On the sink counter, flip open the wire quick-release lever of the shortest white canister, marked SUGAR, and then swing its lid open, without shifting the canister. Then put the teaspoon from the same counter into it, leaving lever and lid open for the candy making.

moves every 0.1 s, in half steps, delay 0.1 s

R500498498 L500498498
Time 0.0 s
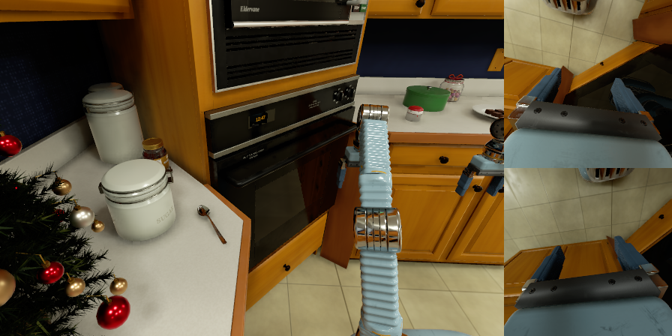C531 R687629427500600500400500500094e707605358 L586622427500600500400500500094e572605360

R500492498 L500492498
R500480498e500482502 L500480498e500482502
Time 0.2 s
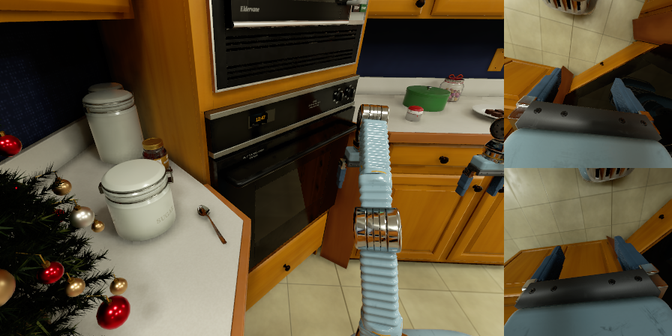C531 R687629427500600500400500500094e707605358 L586622427500600500400500500094e572605360

R500464498e500464500 L500464498e500464500
R500450498e498456502 L500450498e502456502
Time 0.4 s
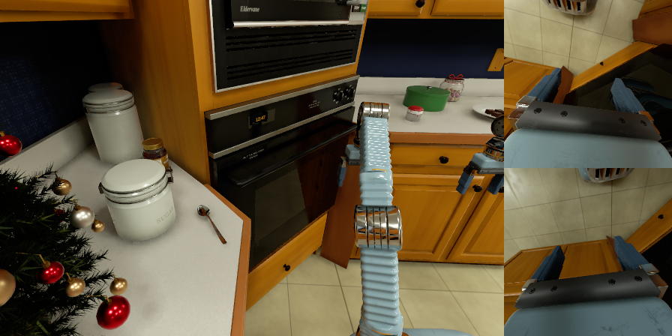C531 R687624427500600500400500500094e707602358 L586617427500600500400500500094e572601360

R500444500e496458506 L500444498e508458504
R500446500e498458506 L500446500e510456502
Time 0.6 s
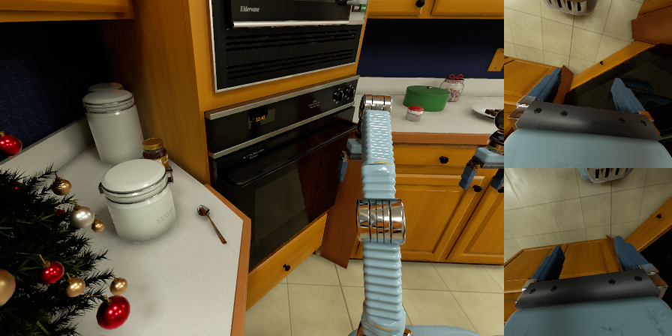C531 R687618427500600500400500500094e706597359 L586611427500600500400500500094e573597361

R500452498e500456502 L500452498e502456502
R500454498e500456500 L500452498e500456500
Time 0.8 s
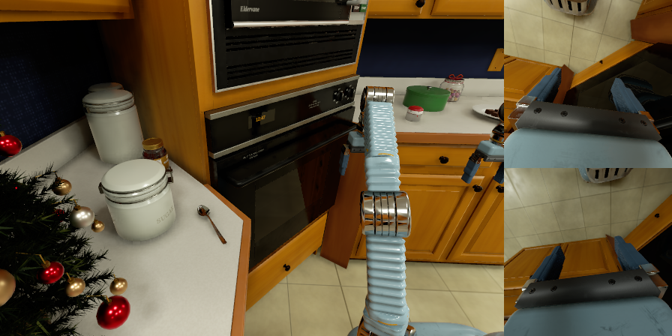C531 R687615427500600500400500500094e707593359 L586608427500600500400500500094e573592361

R500454498e500454500 L500454498e496456502
R500462498e502454496 L502462498e492456498
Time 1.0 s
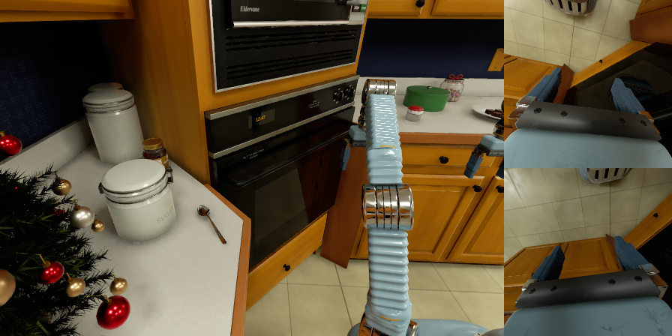C531 R687610427500600500400500500094e707588359 L586603427500600500400500500094e573587361

R500480498e504470494 L498480498e492470496
hold
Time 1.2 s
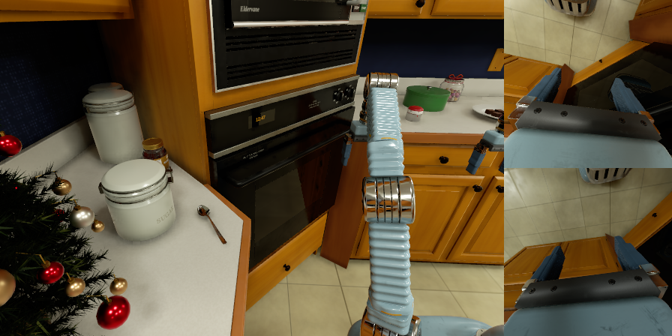C531 R687608427500600500400500500094e707584358 L586601427500600500400500500094e572583360

hold
hold
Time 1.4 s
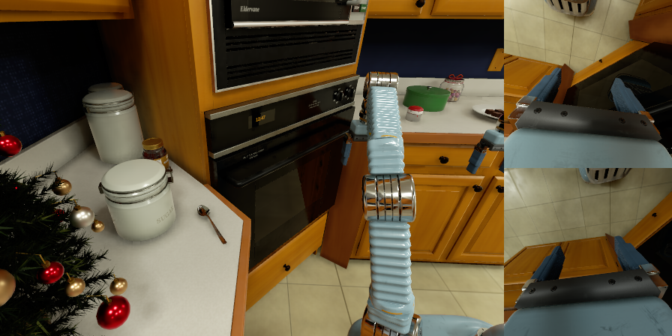C531 R687608427500600500400500500094e707584358 L586601427500600500400500500094e572583360

hold
L488492494506494500460
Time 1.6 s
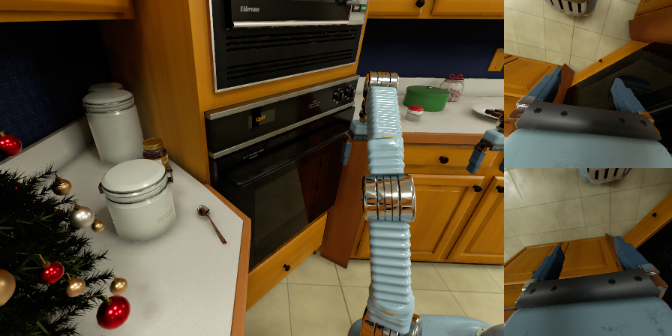C531 R687608427500600500400500500094e707584358 L586601427500600500400500500094e572583360

L470488488512484500460
L444480477520472502460
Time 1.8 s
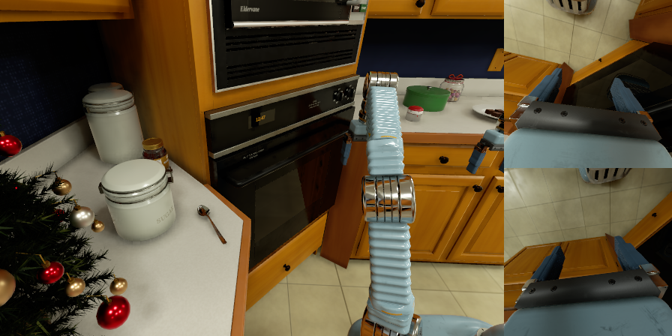C531 R687608427500600500400500500094e707584358 L583600426500600504400500495077e569583357

L422474471526460504467
L400468465532450508500
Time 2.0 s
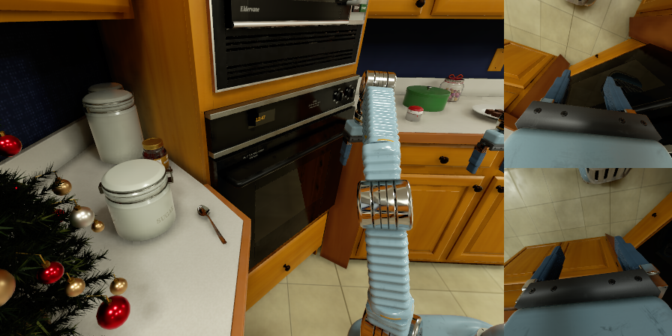C531 R687608427500600500400500500094e707584358 L572597423496599516403500476044e564582350

L389466459536444512500
R500496498 L387468457534444516500
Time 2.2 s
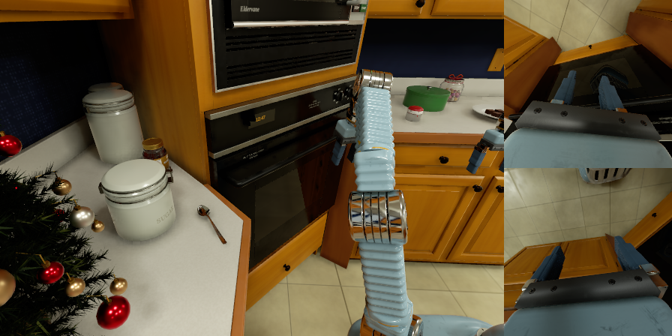C531 R687608427500600500400500500094e707584358 L560594418487595527410500456044e557584341

R500496498 L387468457534444518500
L387468457530444522500
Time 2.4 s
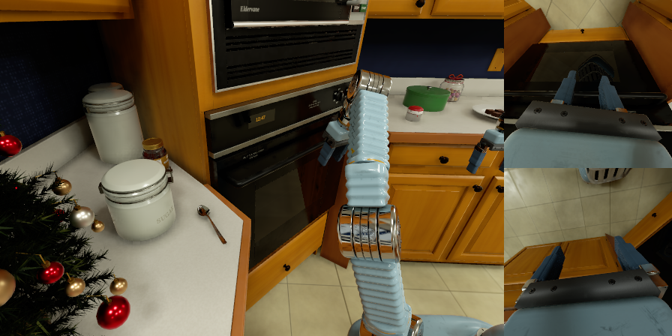C531 R687608427500600500400500500094e707584358 L551592415478592532418500443044e552586334

L385468453526444524500
L383468450524442528500
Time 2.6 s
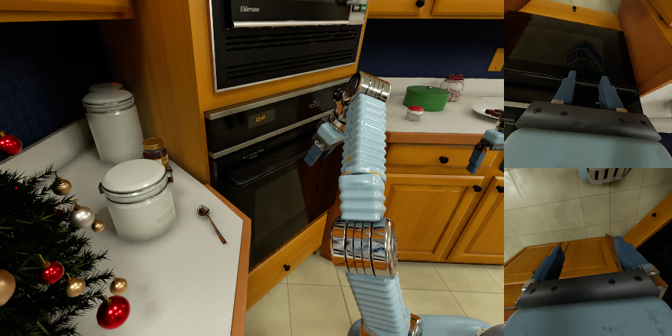C531 R687608427500600500400500500094e707584358 L536588409459585535435500424044e549587328

L383470448520442530500
L383472446516444530500
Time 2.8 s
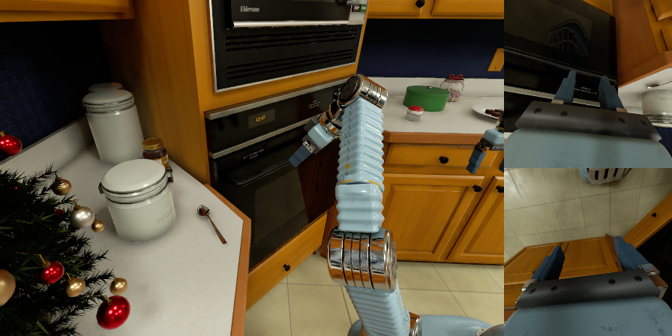C531 R687608427500600500400500500094e707584358 L526586405448579532448500415044e547588324

L381472442514442532500e496506480
L383472441510442532500e500502490
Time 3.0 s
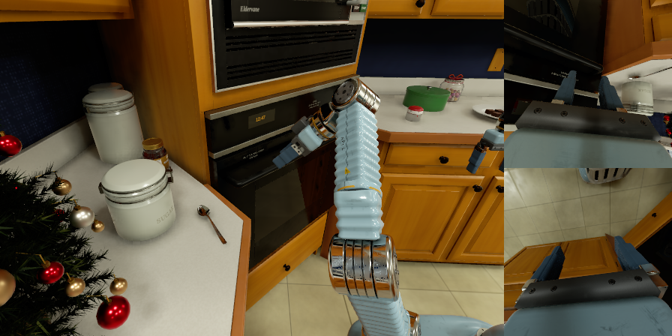C531 R687608427500600500400500500094e707584358 L511582398430569521471500404044e547589322

L389472441506446532500e506498498
L387474439502446532500e510494506
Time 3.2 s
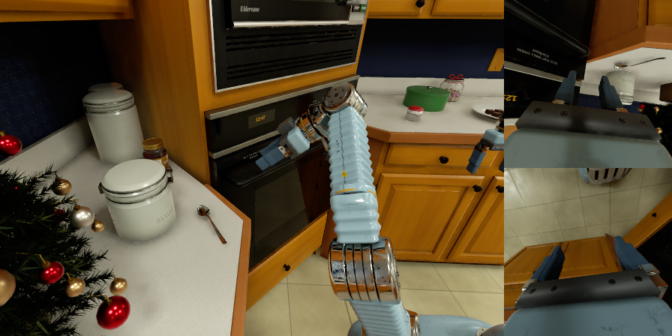C531 R687608427500600500400500500094e707584358 L498580392420560508491500400044e547589321

L387476439500446532500e512490516
L397478443498450528500e512488526
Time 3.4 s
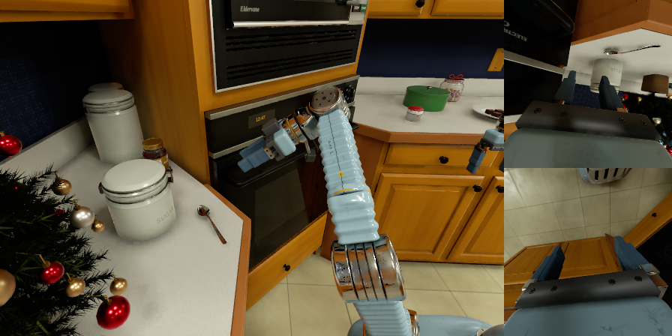C531 R687608427500600500400500500094e707584358 L489578387416554496506500400044e548588322

L409480449496456524500
L432482461496466518500
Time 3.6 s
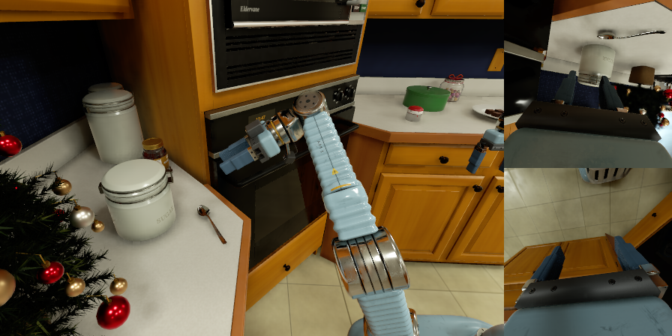C531 R687608427500600500400500500094e707584358 L479577382413546481522501402044e550587325

L456488473496478512500
L480492488496490506500
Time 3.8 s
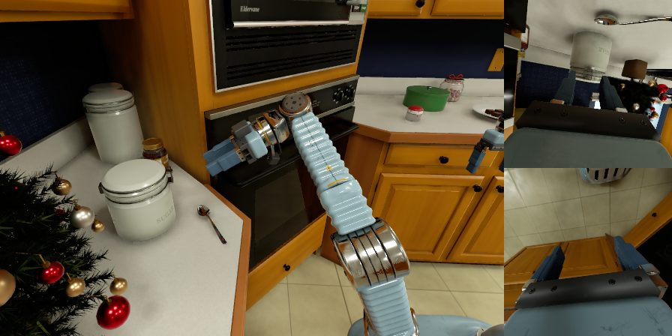C531 R687608427500600500400500500094e707584358 L474575379413542473530501405044e550587328

L494496494498496502500
L502496500
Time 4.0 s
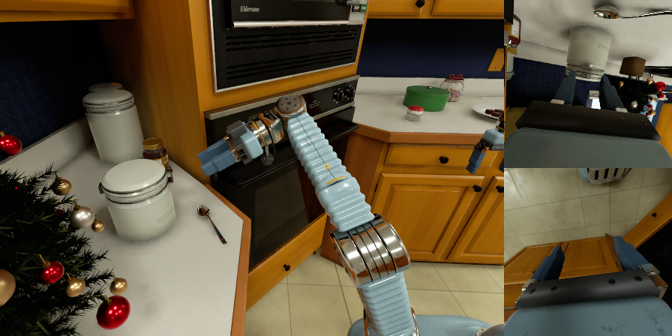C531 R687608427500600500400500500094e707584358 L473575379414541471532500405044e551586329

hold
L500498498
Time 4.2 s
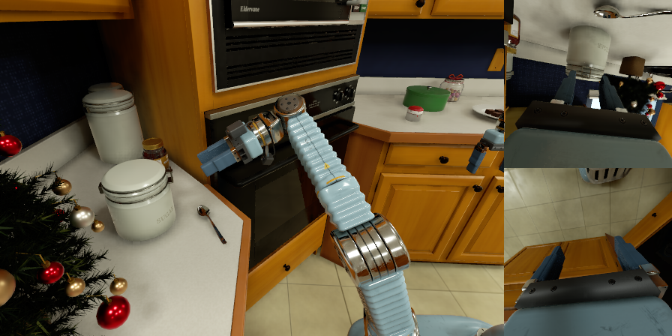C531 R687608427500600500400500500094e707584358 L473575379414541471532500405044e551586329

L492500494500500502500
L482502492500500504500
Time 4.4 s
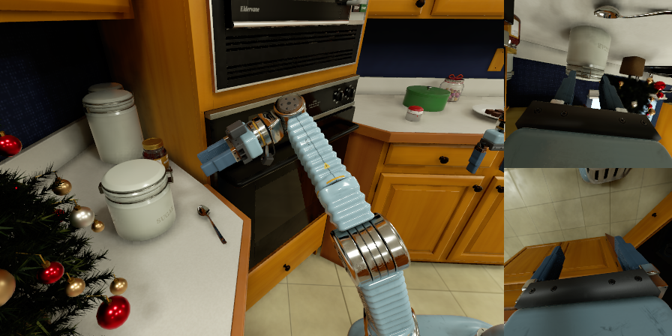C531 R687608427500600500400500500094e707584358 L472576378413540471532500405044e550586329

L466506490498500508500
L456508487496502510500
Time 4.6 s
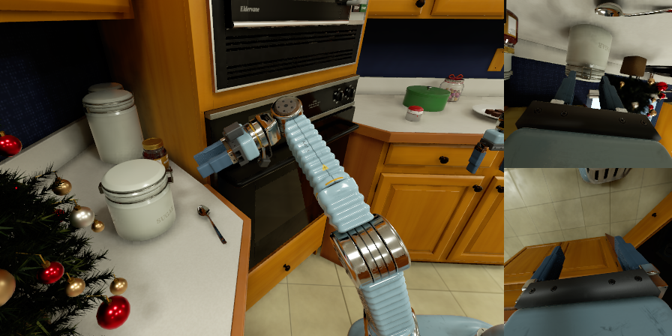C531 R687608427500600500400500500094e707584358 L468577377412537470532500405044e550587328

L454508485496502510500
L458506485498500508500
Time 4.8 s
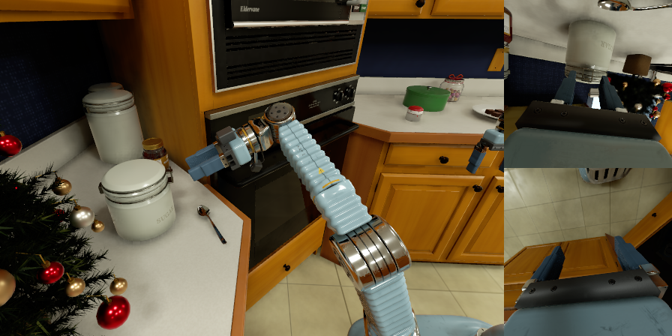C531 R687608427500600500400500500094e707584358 L463578376411534470531500405044e550587327

L464502486
L470500488500500502500
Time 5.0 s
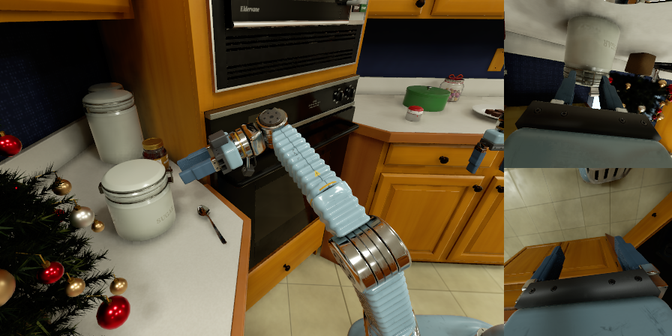C531 R687608427500600500400500500094e707584358 L459579375410533470532500405044e550587328

L480498492500502502500
L488496494
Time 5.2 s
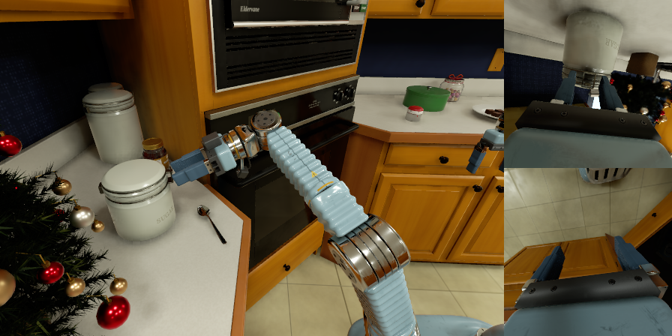C531 R687608427500600500400500500094e707584358 L457579374410532470531500405044e550587328

hold
hold
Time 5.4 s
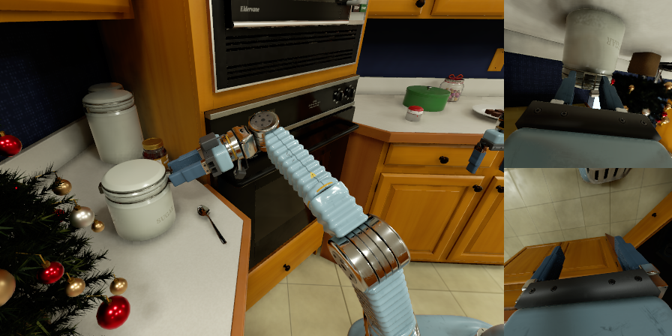C531 R687608427500600500400500500094e707584358 L456579374410532470531500405044e550587328

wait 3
L502494496
hold
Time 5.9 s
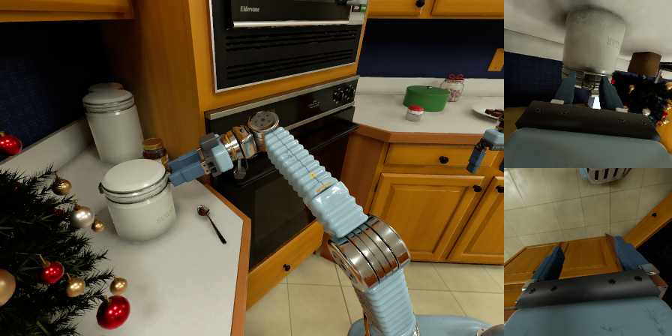C531 R687608427500600500400500500094e707584358 L456579374410532471531500405044e550587328

hold
hold
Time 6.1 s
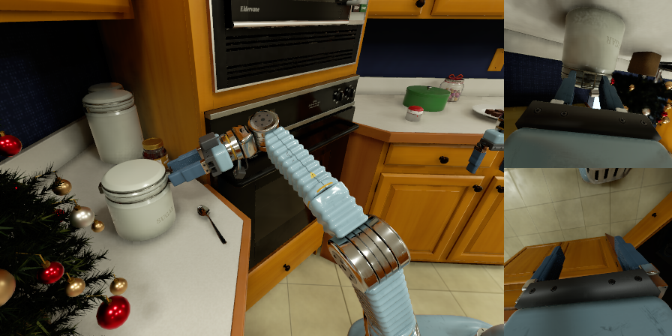C531 R687608427500600500400500500094e707584358 L456578374410532471531500405044e550587328

L498496498
L494498496500498500460
L494498496500498500460
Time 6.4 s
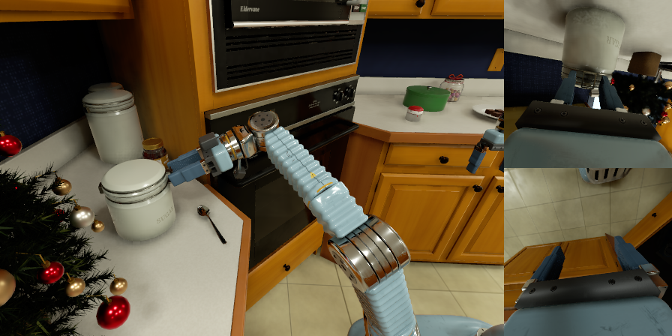C531 R687608427500600500400500500094e707584358 L456578374410532470531500405044e550587329

L498496496500500500460
hold
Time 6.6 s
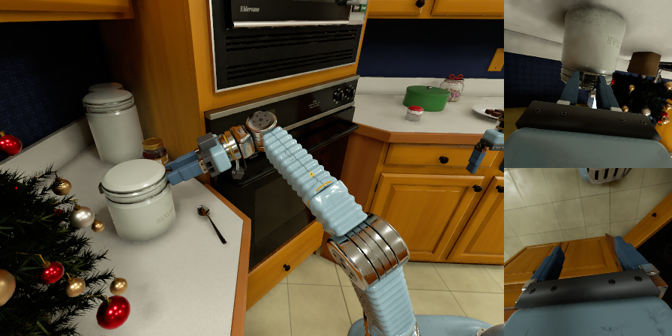C531 R687608427500600500400500500094e707584358 L455579373410532470532500405025e550587329

L502496498500500502500
L502496498498500510500
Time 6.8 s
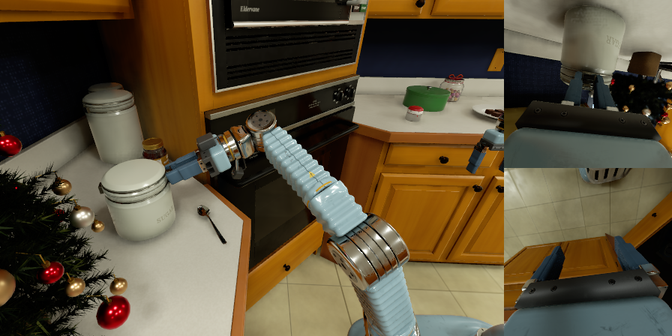C531 R687608427500600500400500500094e707584358 L455579373410532470532500405025e550587329

L504494498494500520500
L504494498492500528500
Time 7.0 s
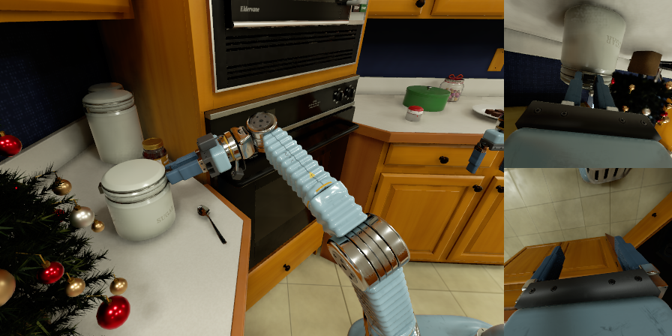C531 R687608427500600500400500500094e707584358 L455578373409527469532500405025e550587327

L506494500490500532500
L506496500490500530500
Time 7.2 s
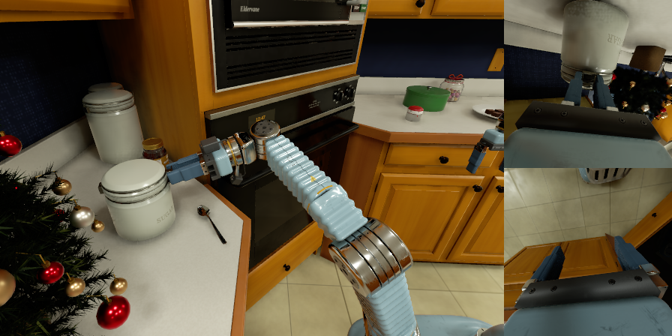C531 R687608427500600500400500500094e707584358 L456578374406516468532500405025e550587324

L506496500492500526510e496504486
L504496498496502514508
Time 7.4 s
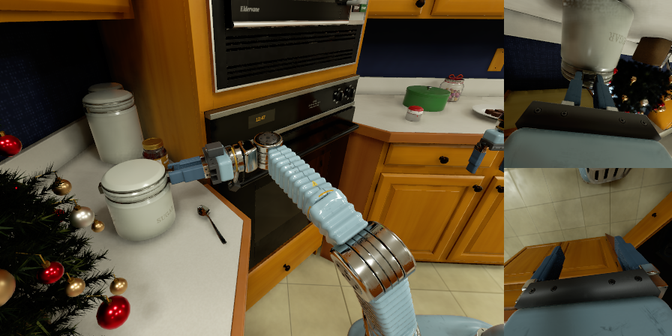C531 R687608427500600500400500500094e707584358 L456578374405502468532500405034e550587323

hold
L502496498500500500500
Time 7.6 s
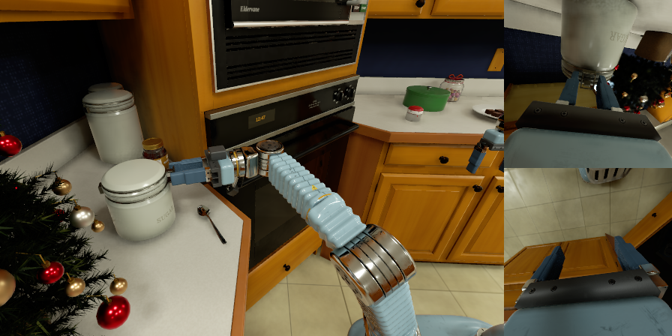C531 R687608427500600500400500500094e707584358 L456578374405500469531500405033e549588322

L502496500500500498500
L500488498504500490500
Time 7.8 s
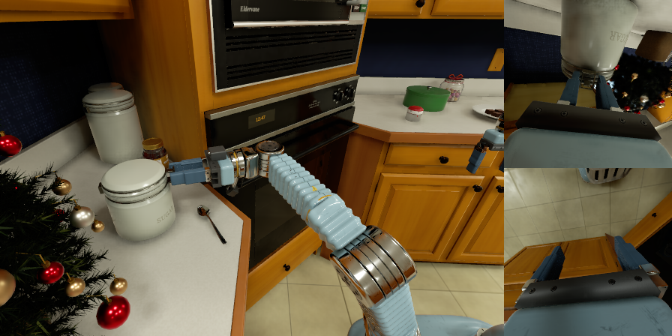C531 R687608427500600500400500500094e707584358 L456578374405500468532500405033e549588322

L498478498506500482500
L498470496508500474500
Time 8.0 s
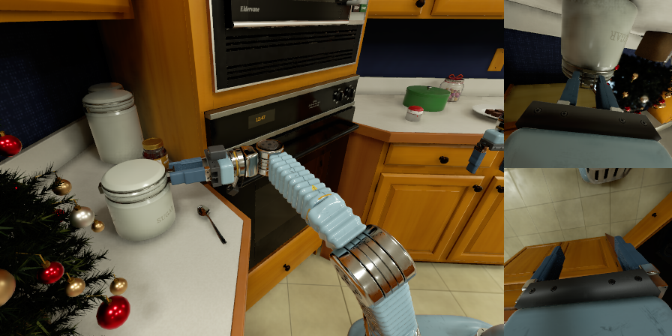C531 R687608427500600500400500500094e707584358 L456577374405505468532500405033e549588324

L498468496510500470500
L500468496510500472500
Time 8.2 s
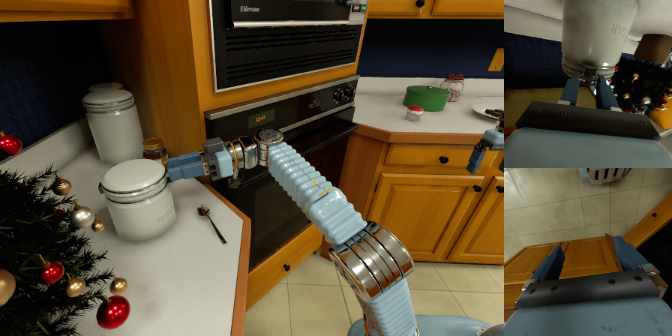C531 R687608427500600500400500500094e707584358 L455573374407518469532500405033e550587327

L500472498508500478485
L502484498504500488500
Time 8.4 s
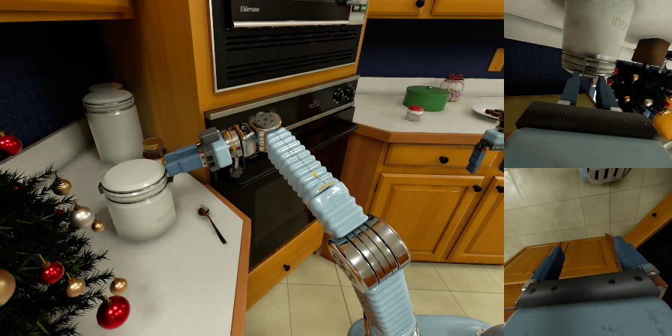C531 R687608427500600500400500500094e707584358 L455571373409527470532500405032e550586331

L502496498
L502504498
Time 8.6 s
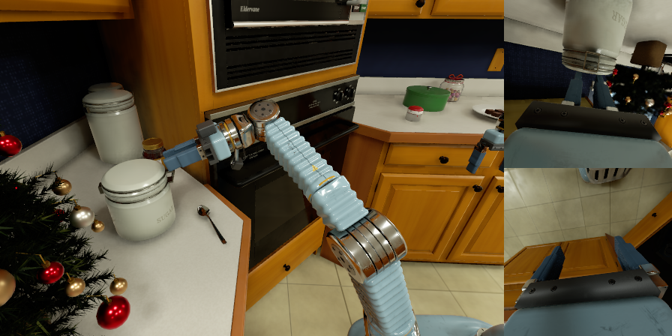C531 R687608427500600500400500500094e707584358 L455570374409529470532500405018e550586332

L504508498
L508508500
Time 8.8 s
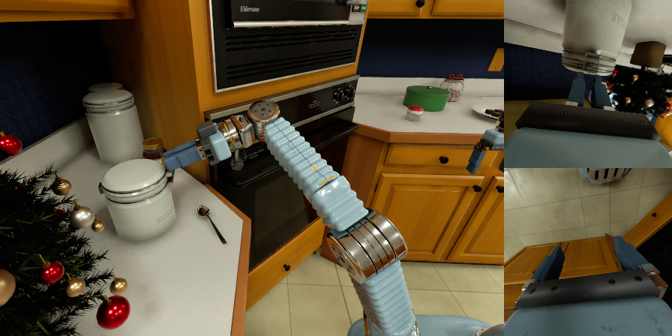C531 R687608427500600500400500500094e707584358 L456572374409529470532500405018e550586331

L512506502
L512510502
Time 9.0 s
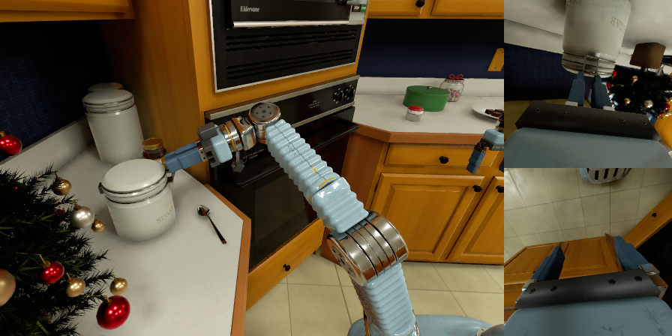C531 R687608427500600500400500500094e707584358 L457572374409529470532500405017e550587330

L512510500
L508506500
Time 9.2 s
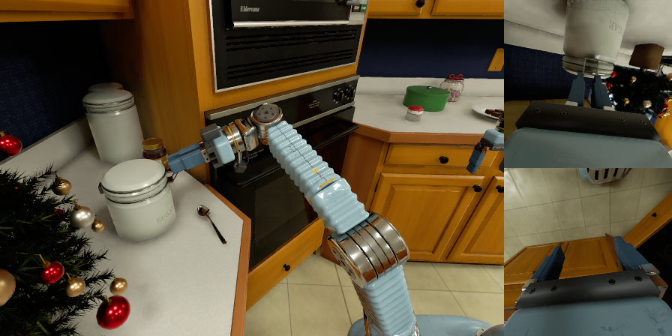C531 R687608427500600500400500500094e707584358 L458573374409529470532500405018e550587329

L504500498500500500506
L500494498
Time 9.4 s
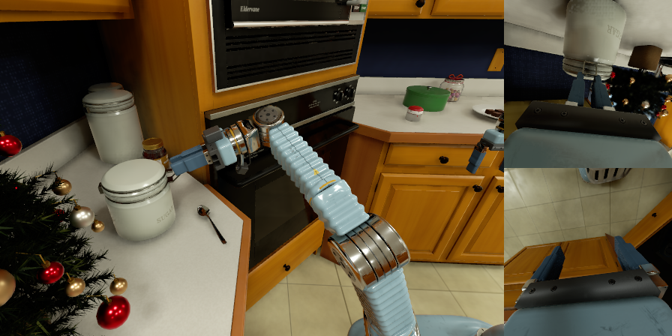C531 R687608427500600500400500500094e707584358 L458574374409529470532500405018e550587329

L496492496
L492494496
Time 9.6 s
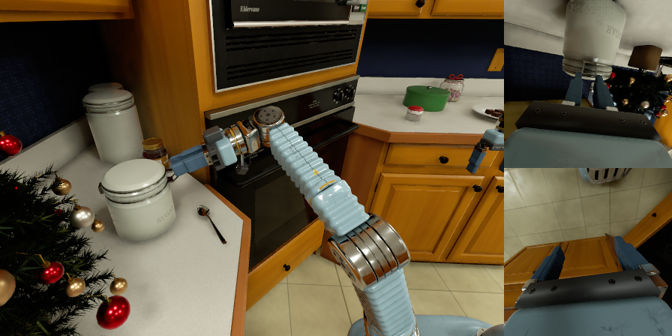C531 R687608427500600500400500500094e707584358 L458574374409529470532500405024e550587329

L490498494
hold
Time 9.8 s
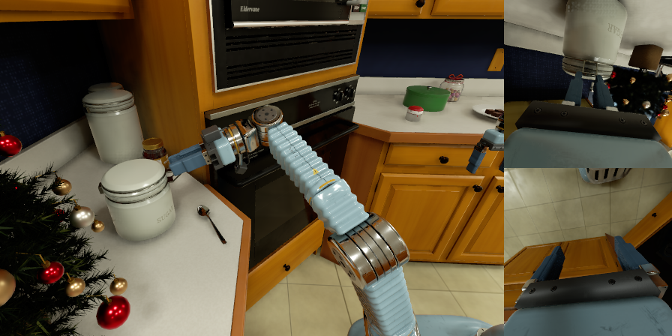C531 R687608427500600500400500500094e707584358 L457574374409529470532500405024e550587329

hold
hold
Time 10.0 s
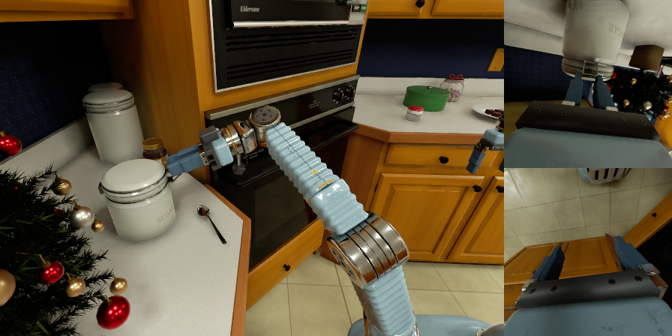C531 R687608427500600500400500500094e707584358 L456574374409529470532500405024e550587329

L496498498500498498500
L492500496502498498497
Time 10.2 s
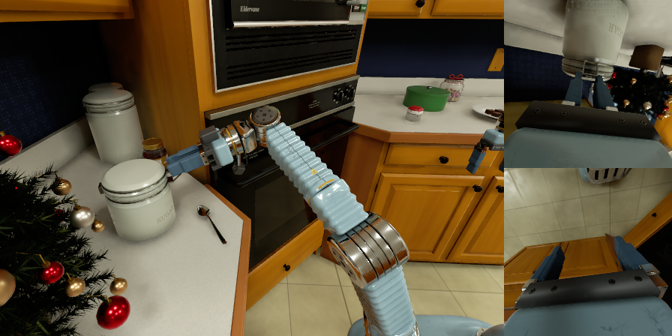C531 R687608427500600500400500500094e707584358 L456574374409529469532500405024e550587330

hold
L500496498500500500497
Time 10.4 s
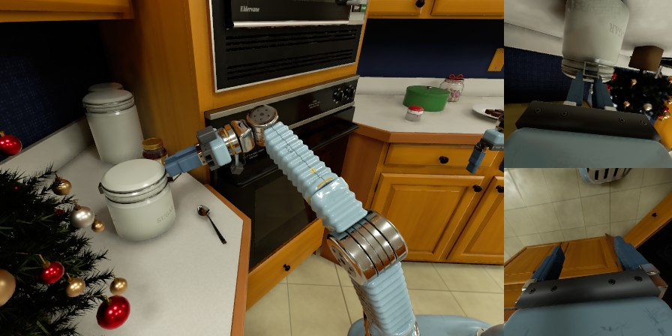C531 R687608427500600500400500500094e707584358 L455574374410530469533500405017e550586331

hold
L502496498500500500497
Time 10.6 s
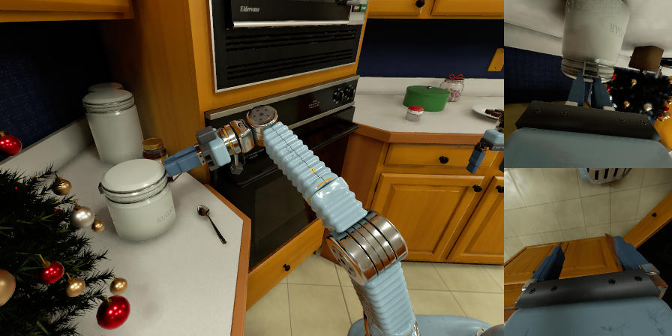C531 R687608427500600500400500500094e707584358 L455574374410530469533500405014e550586331

hold
L502496498500500502497
